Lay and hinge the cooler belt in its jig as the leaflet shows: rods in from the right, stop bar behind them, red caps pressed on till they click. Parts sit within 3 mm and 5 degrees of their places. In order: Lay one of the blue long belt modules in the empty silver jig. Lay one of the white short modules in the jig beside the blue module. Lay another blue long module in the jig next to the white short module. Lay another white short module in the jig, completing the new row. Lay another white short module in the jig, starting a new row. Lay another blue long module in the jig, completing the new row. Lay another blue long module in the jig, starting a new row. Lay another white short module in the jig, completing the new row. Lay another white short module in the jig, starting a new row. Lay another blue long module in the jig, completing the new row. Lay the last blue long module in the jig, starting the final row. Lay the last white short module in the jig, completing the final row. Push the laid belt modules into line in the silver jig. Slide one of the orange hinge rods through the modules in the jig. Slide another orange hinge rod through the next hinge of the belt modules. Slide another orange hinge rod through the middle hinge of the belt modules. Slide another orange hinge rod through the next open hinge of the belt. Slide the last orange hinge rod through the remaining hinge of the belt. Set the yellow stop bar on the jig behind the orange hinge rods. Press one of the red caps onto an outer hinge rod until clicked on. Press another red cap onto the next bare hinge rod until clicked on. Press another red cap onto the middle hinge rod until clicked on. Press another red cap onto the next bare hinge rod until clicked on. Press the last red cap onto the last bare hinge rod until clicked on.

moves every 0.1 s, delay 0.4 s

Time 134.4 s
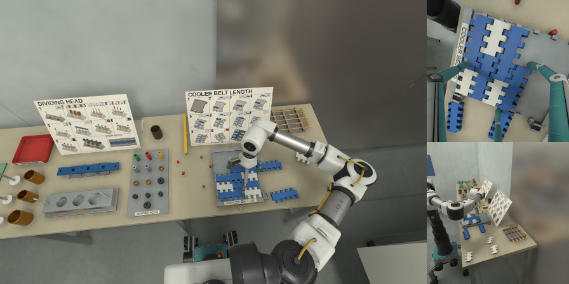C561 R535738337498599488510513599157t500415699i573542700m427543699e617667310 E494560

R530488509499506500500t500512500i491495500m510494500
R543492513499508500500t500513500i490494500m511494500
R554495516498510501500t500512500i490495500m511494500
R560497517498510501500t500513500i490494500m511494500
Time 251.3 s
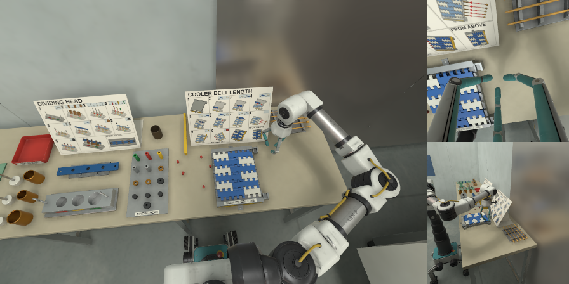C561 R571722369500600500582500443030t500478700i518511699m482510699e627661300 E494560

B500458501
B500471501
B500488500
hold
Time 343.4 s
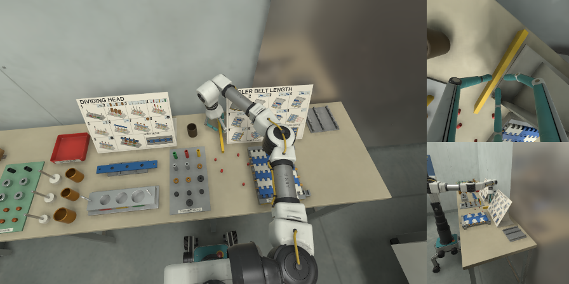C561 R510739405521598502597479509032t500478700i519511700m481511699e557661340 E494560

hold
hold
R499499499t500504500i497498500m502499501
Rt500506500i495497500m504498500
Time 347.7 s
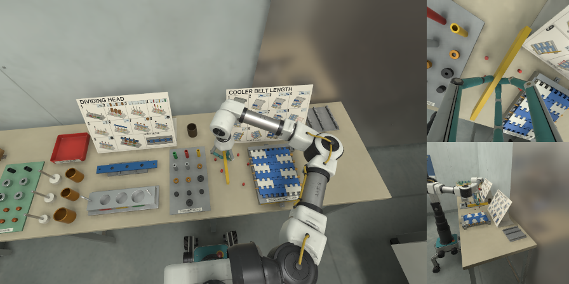C561 R518727353507600502599493509007t500483699i504504699m495504699e601660325 E494560

R569499499498499514500
R570499502498499514500i480486489
R571500504499500515500
R571499504499500515500
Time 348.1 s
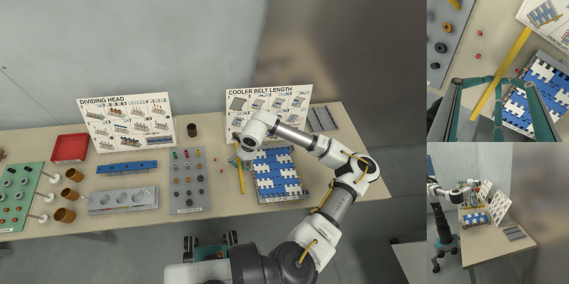C561 R537727345493600501599507509007t500483699i503504699m495504699e624661303 E494560

R571499504499500515500
R571499504500499514500
R571500504500500514500
R571500504500500514500
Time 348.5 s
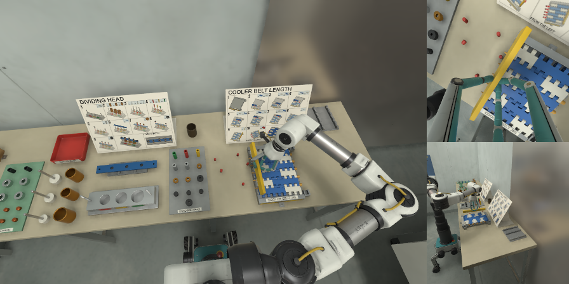C561 R559727346476597498597524510007t500483699i503504699m495504699e637660279 E494560

R569501504500500514500
R563503503500499512500
R555506502500499510500
R542509502500500507500
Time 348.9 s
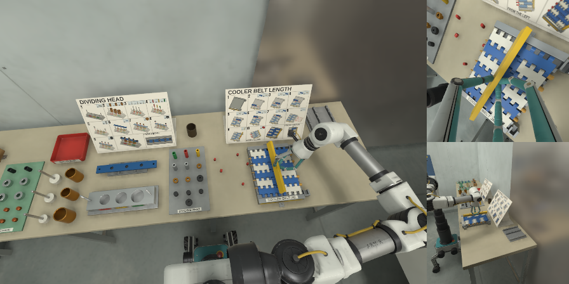C560 R581728347460592497591540510007t500483699i503504699m495504699e641658264 E494560

R530510501
R518509501
R510506500
hold
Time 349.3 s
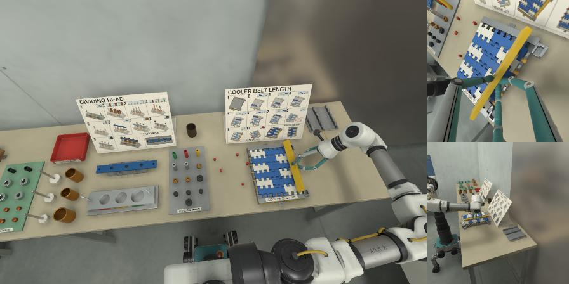C560 R601729349448585496585552510007t500483699i503504699m495504699e641657262 E494560

R502500499
R500499499
hold
hold
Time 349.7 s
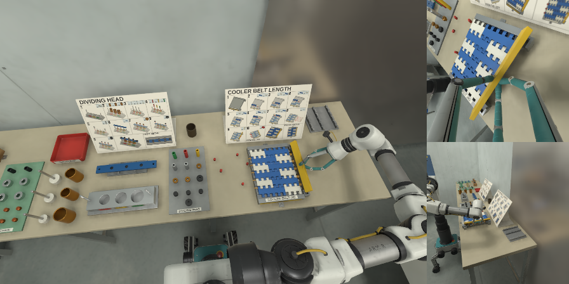C560 R608732349446584497583554510007t500483699i503504699m495504699e641658262 E494560

hold
hold
hold
R498497498
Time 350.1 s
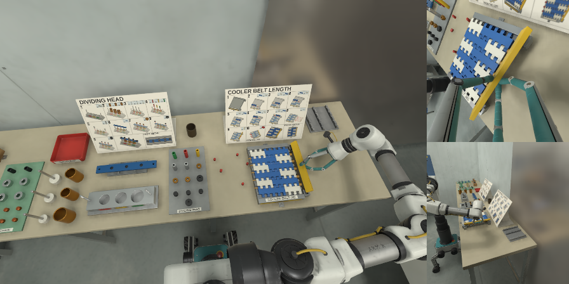C560 R608733349446584497584554510007t500483699i503504699m495504699e641658263 E494560

hold
hold
R498497499
hold
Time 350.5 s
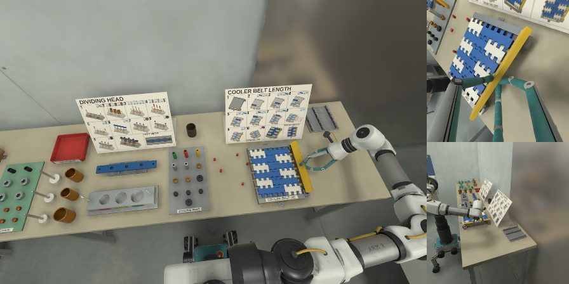C560 R608733349446584497584554510007t500483699i503504699m495504699e641658263 E494560

hold
R499498499
R500498498501499500500
R500499498502499499500
R500500498503500498500
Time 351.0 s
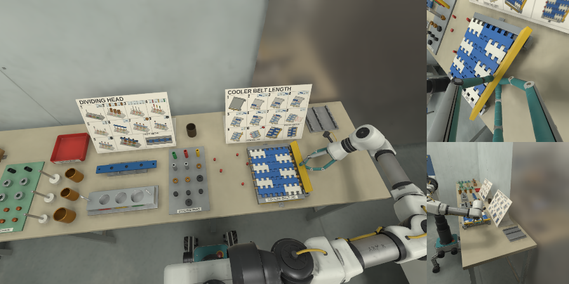C560 R608733349446584497584554510007t500483699i503504699m495504699e641658262 E494560

R499501498503500498500
R499503498
R499503498
R500503497
R500502495
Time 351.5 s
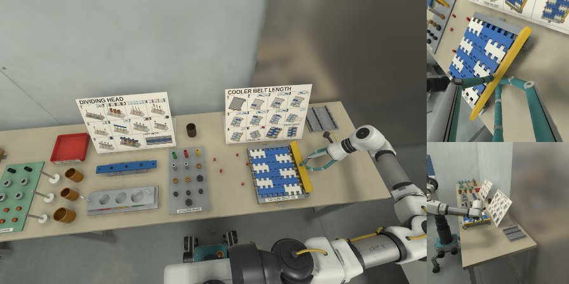C560 R608733349447585498584553511007t500483699i503504699m495504699e641657261 E494560

R500501494499500499500
R499500495499500497500
R498498498499500494500
R496497499500500490500
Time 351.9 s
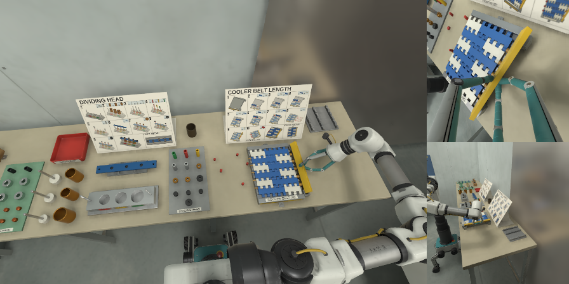C561 R608735349448585499585552512007t500483699i503504699m495504699e641657260 E494560

R495495499501500486500
R494495499501500484500
R494494499502500483500
R493495499502500483500
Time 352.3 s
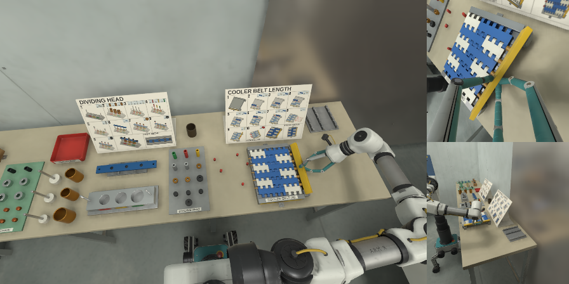C561 R608736348451587498587549511007t500483699i504504699m496504699e641657260 E494560

R493495499502500483500
R492496498502500483500
R491497498502500483500
R491498498501500484500
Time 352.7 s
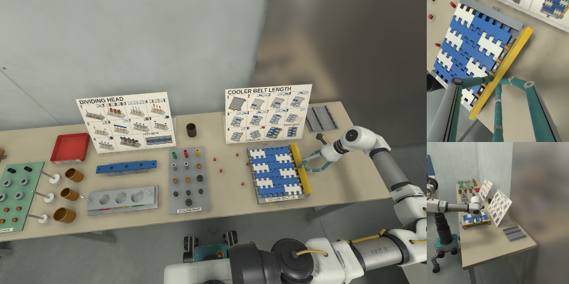C560 R608736348467595500594532512007t500483699i503504699m495504699e641656260 E494560

R491499499501500486500
R492500498501500488500
R493502498501500490500
R494502498501500493500
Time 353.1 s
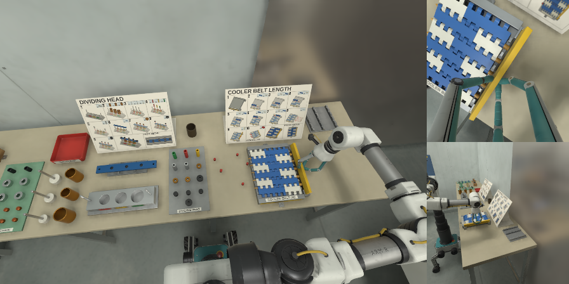C560 R607736348487599502598513512007t500483699i503504699m495504699e641656262 E494560

R495502499
R497502499
hold
hold
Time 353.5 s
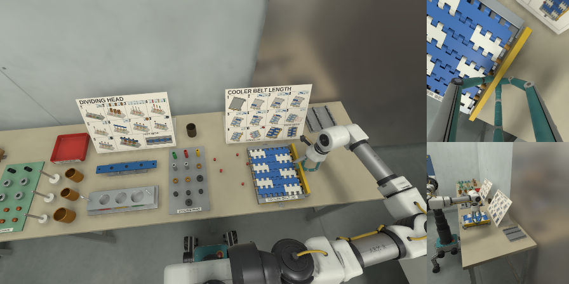C560 R606737348500600503599499512007t500483699i503504699m495504699e640657265 E494560

hold
R497499499500500500500t500513496i485489493m515490493
Rt500504499i495496498m505497498
Rt500499500i501500500m499500500
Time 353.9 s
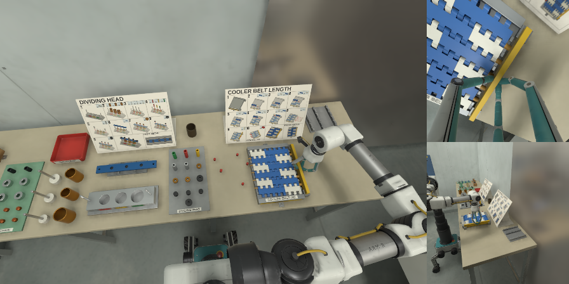C560 R606738348503600503599497512007t500483699i503505699m495504699e640658265 E494560

Rt500498500i501500500m499500500
Rt500497500i502500500m499500500
Rt500497500i502500499m498500499
Rt500494500i507502499m493502499
Rt500491500i514504499m487504499
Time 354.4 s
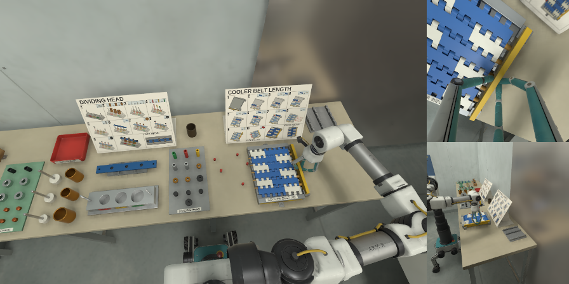C560 R605738348503600503599497512011t500482699i505507700m494507700e640658265 E494560

Rt500491501i515504500m487504500
Rt500493501i509502500m494502500
Ri501500500m500500501
R499499498i497499500
Rt500494501
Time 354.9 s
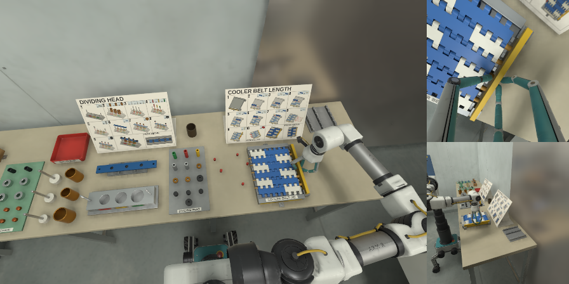C560 R605738348503600503599497512028t500475699i515510699m484510699e640658266 E494560

Rt500494502
hold
hold
hold
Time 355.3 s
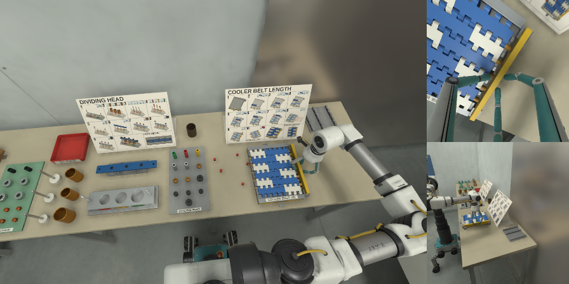C560 R606738348503600503599497512033t500474699i518511699m482511700e640658265 E494560

hold
R498500499
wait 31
R498499499
R498496499
R497491499
R492485500500503500500
R485480501500508501500t500504500i498499500m503498500
R472482503500517504500t500513499i497498500
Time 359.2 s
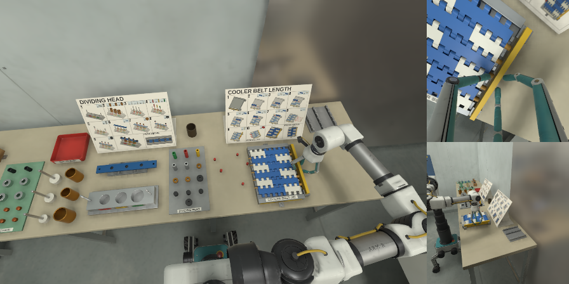C560 R606738348503600503599497512033t500473700i518510699m482510700e640658265 E494560

R458486505499525506500t500506498i497497499m505496498
R445492507498533508500t500509497i489493497m512493496
R437497509497538509500t500513495i482490493m518490493
R433500509496541510500t500503501i502502501m497502501
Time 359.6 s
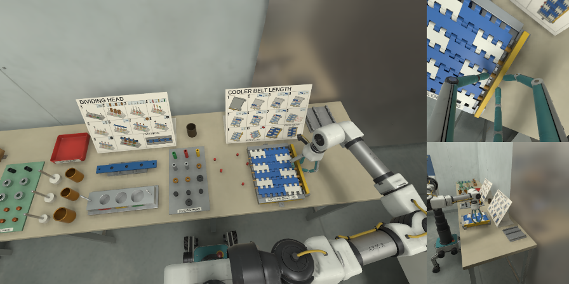C560 R601733349501600503600499504030t500474700i516510699m484510700e640658267 E494560

R432501509495542510500t500495502i508505503m491505503
R431501509494542510500t500495503i509506504m490506504
R430501510493542509500e482511537
R431502510491542509500e480511537
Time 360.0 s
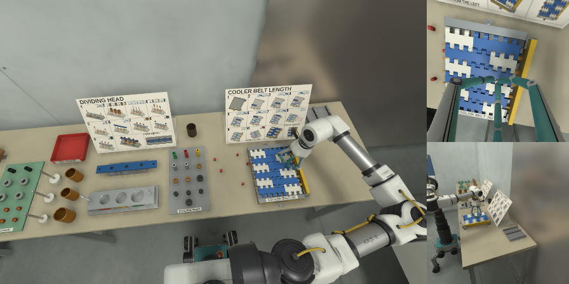C560 R582731352493600501593507465004t500487696i506502696m495502696e637662277 E494560

R431501510490542509500t500501500e479511536
R431501509489541509500e477516534
R431501509489541509500e475517533
R431501509488541509500e474515532
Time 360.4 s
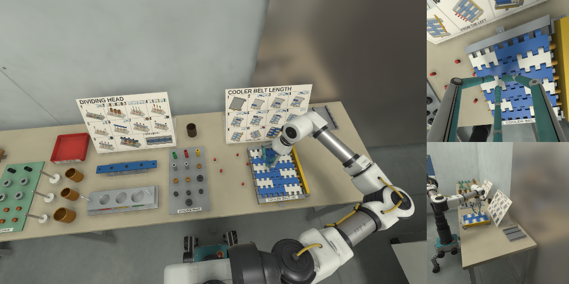C560 R559732355482598500565511425022t500482699i514508700m485508700e631666290 E494560

R431502509486541509500
R431502509485540508500
R434503509485538508500
R441505508486533507500
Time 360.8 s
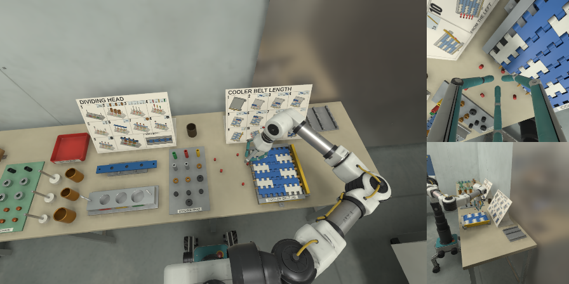C561 R536733359472596498523504403021t500483699i514508700m485508700e623671302 E494560

R453507506488527505500
R468508503492518504500
R482507502496511502500
R491504500
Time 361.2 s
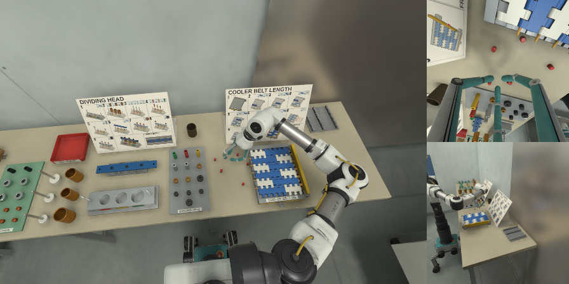C561 R514734362462592496480487403021t500483699i514508700m485508700e612676313 E494560

hold
R498500499
hold
hold
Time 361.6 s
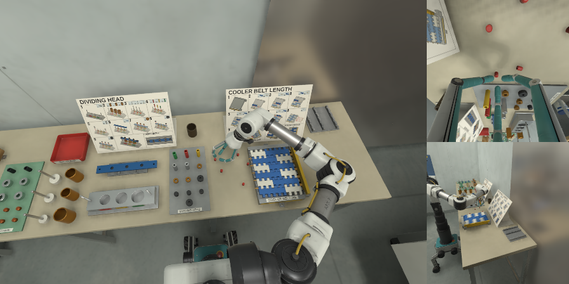C561 R505736363458591496464479409021t500483699i514508700m485508700e608679316 E494560

hold
hold
hold
R500499499
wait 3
R503499494
R508498489500500499500
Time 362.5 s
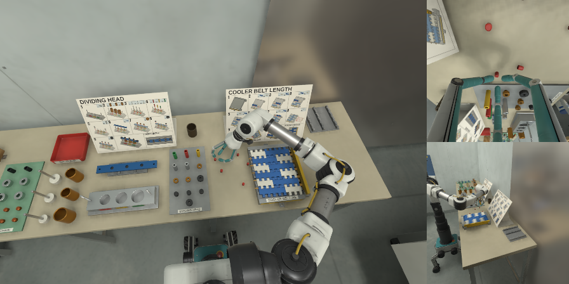C561 R505737363458591496464480409021t500483699i514508700m485508700e608679316 E494560

R517497479500500498500
R525496472500500496500
R532495464500500495500
R536494460500500495500
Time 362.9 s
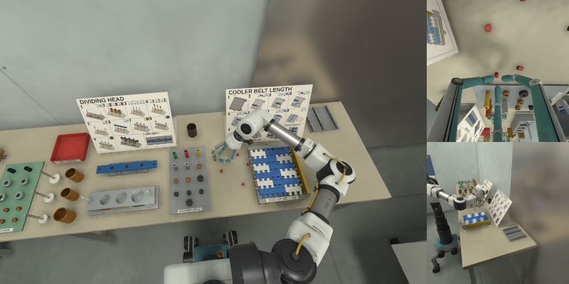C561 R506737362458591496464480409021t500483699i514508700m485508700e610679315 E494560

R538494457500500495500
R539495456500500495500
R538496456500500494500
R537497458500500494500
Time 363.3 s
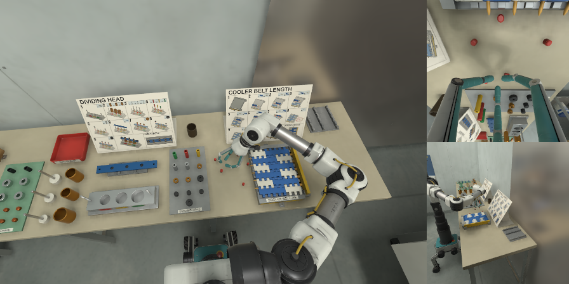C561 R516736352463593497463482409021t500483699i514508700m485508700e618676307 E494560

R531499464500500495500
R525502472
R515504482499500498500
R508505490
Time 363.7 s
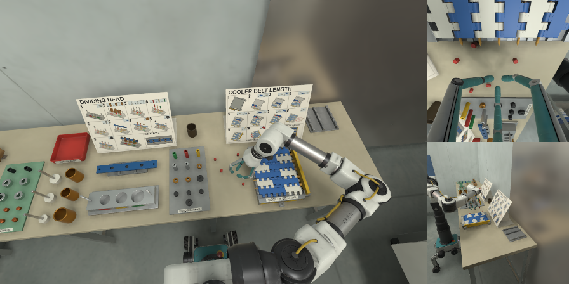C561 R530735338468595498461485409021t500483699i514508700m485508700e628671294 E494560

R502504495
R500502498500499499500
hold
hold
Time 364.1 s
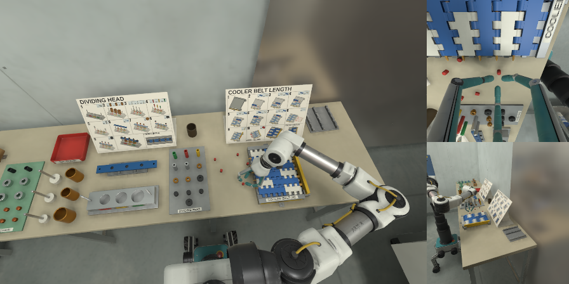C560 R536736331471596497461486409021t500483699i514508700m485508700e633669287 E494560

R499499499
hold
hold
R498502499500500503500
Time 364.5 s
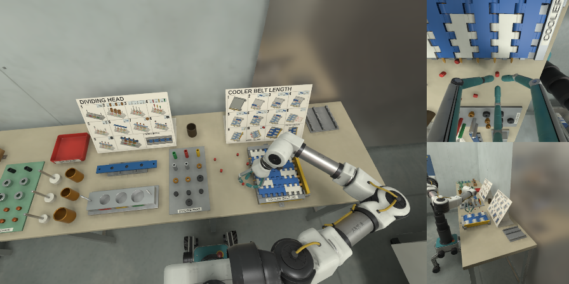C560 R537737330472596497462486409021t500483699i514508700m485508700e633669287 E494560

R497505499499500507500
R496509500499501512500
R495512500498501516500
R495515501499501516500
R496516501499500513500
R498515501500500508500
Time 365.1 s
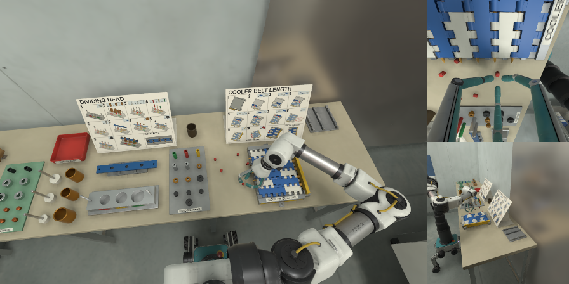C560 R536738330467594496462484409021t500483699i514508700m485508700e634669284 E494560

R498512500500500504500
R499507499
hold
hold
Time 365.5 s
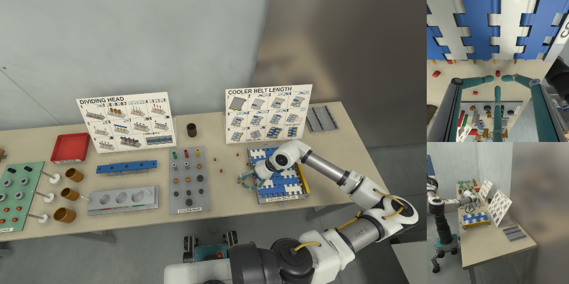C560 R534742331452588495465476409021t500483699i514508700m485508700e636669278 E494560

hold
Rt500502500i497498500m503499500
Rt500505500i495497500m505498500
Rm505497500
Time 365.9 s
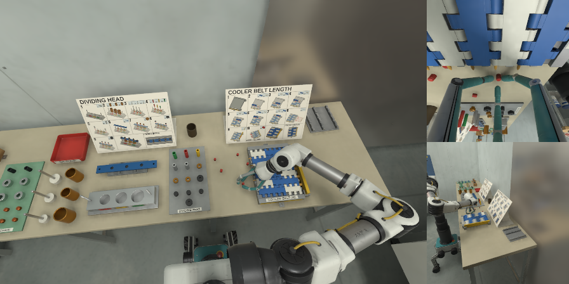C560 R534745331450587495466475409021t500483699i514508700m485508700e636670278 E494560

Rt500505500m504498500
Rt500502499i496497498m504498498
Rt500503498i493495497m505497497
Ri494496497m503498498
Rt500504499i495496498m503498499
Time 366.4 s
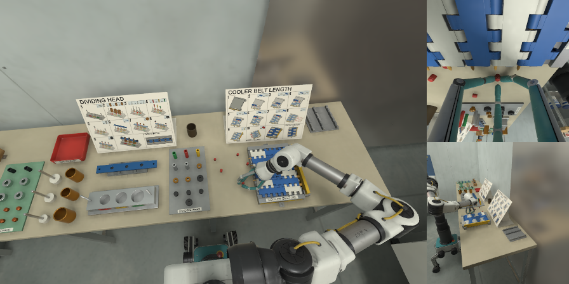C560 R534745331450587495466475409012t500487700i511506700m490506700e636670278 E494560

Ri497497499
Ri497496499
hold
hold
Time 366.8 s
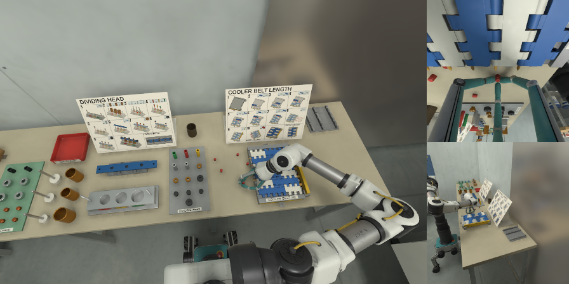C560 R534745331450587495466475409006t500488698i507506698m494503697e636670278 E494560

R500495499
R500491499500500499500
R501486499501500495500
R500484499502499490500
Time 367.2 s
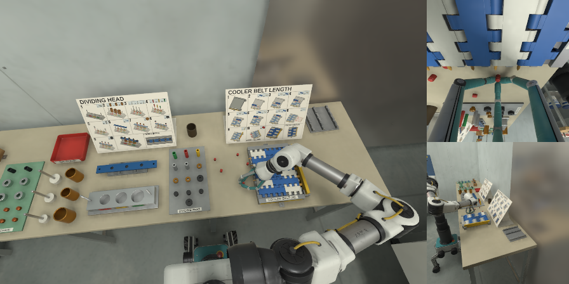C560 R534745331450587495466475409005t500488699i507506699m496502697e636670278 E494560

R499485498503498481500e490497526
R496488498504497473500e479502545
R494491498505497466500
R493494499506497462500t500504499i495496498m501499500
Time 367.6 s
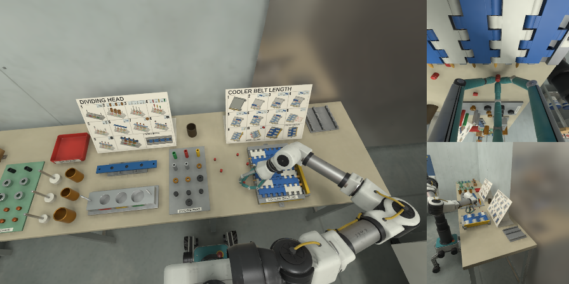C560 R534742331454589496465477409004t500488699i507506699m496502697e636669279 E494560

R493496499506497459500t500505499i494495498m502499500
R493498499506496459500t500506498m503499499e431499580
R492499498506496458500t500506498i493494497m504498499e422486578
R492499498505496458500t500506498e413469573
